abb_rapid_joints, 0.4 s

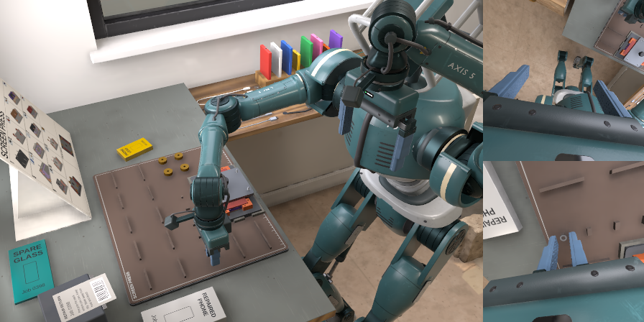R joints 83 17 -83 73 -98 93 -114, 536 -64 34, 0 0 -100, -18 -98 0, 20. L joints 157 32 -113 83 143 -112 50, 347 177 436, 0 0 -100, 0 -100 0, 110. Torso joints 353. Base. Camera 879 600 936, -42 -65 -64, -83 55 -2
T_ROB_R: MoveAbsJ [82.8,16.8,-83.3,73.1,-98.1,92.6,-113.9], vmax, fine, tool0;
T_ROB_R: g_MoveTo 20.3;
T_ROB_L: MoveAbsJ [156.7,32.1,-113.2,83.4,143.1,-112.3,50.4], vmax, fine, tool0;
T_ROB_L: g_MoveTo 110.0;
Set_torso [353.3];
Set_base [0.0,0.0,0.0];

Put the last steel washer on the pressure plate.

T_ROB_R: MoveAbsJ [82.2,16.8,-83.6,73.0,-98.5,91.9,-113.9], vmax, fine, tool0;
Set_base [0.1,0.0,0.0];
